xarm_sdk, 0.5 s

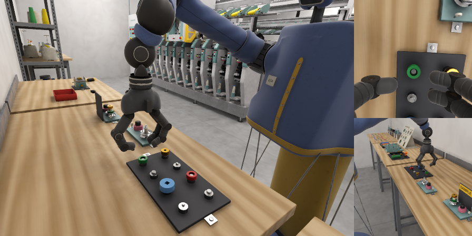R 727 139 75, 0 -1 -100, -94 -34 1, 46, tips 0 -35 159, 15 33 161, -15 34 161. Camera 770 657 365, -25 -90 -36, -97 25 5
arm.set_servo_cartesian([726.8, 139.1, 75.4, 179.6, -0.3, -70.2])
arm.set_gripper_position(255)
arm.move_thumb(0.0, -34.6, 158.6)
arm.move_index(15.2, 33.5, 160.6)
arm.move_middle(-15.2, 33.6, 160.6)

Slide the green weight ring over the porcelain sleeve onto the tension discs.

arm.set_servo_cartesian([727.5, 138.6, 47.6, 179.9, -0.2, -70.2])
arm.set_gripper_position(179)
arm.move_thumb(0.0, -26.5, 158.6)
arm.move_index(15.2, 27.8, 160.5)
arm.move_middle(-15.2, 27.8, 160.5)
